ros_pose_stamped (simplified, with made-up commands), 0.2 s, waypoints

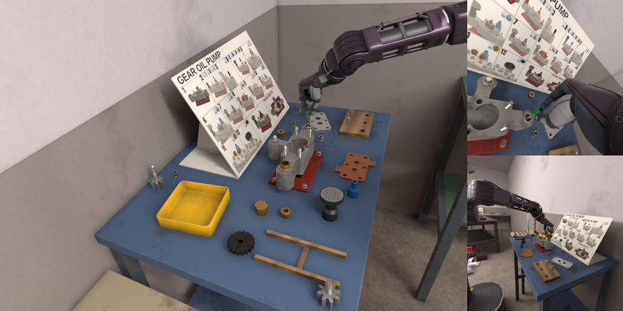R 554 -406 129, 3 -3 -100, 86 -51 4, 1, tips 13 29 105, 13 48 106, 5 37 58, -8 34 52, -18 34 46. Base. Camera 373 333 518, 41 -71 -57, -90 -43 -10
pose: {position: {x: 0.5537, y: -0.4063, z: 0.1292}, orientation: {x: 0.868, y: 0.496, z: 0.004, w: 0.022}}
gripper: {position: 0.0008}
thumb: {thumb_x: 0.0127, thumb_y: 0.0290, thumb_z: 0.1045}
index: {index_x: 0.0135, index_y: 0.0480, index_z: 0.1059}
middle: {middle_x: 0.0054, middle_y: 0.0368, middle_z: 0.0576}
ring: {ring_x: -0.0084, ring_y: 0.0342, ring_z: 0.0517}
little: {little_x: -0.0176, little_y: 0.0340, little_z: 0.0465}
base: {forward: 0.0000, left: 0.0000, turn_left: 0.000}

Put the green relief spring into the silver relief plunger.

pose: {position: {x: 0.5517, y: -0.4077, z: 0.1274}, orientation: {x: 0.868, y: 0.495, z: 0.028, w: 0.019}}
gripper: {position: 0.0005}
thumb: {thumb_x: 0.0135, thumb_y: 0.0351, thumb_z: 0.1029}
index: {index_x: 0.0144, index_y: 0.0420, index_z: 0.1041}
middle: {middle_x: 0.0053, middle_y: 0.0367, middle_z: 0.0580}
ring: {ring_x: -0.0085, ring_y: 0.0343, ring_z: 0.0514}
little: {little_x: -0.0172, little_y: 0.0340, little_z: 0.0464}
base: {forward: 0.0002, left: -0.0001, turn_left: 0.000}
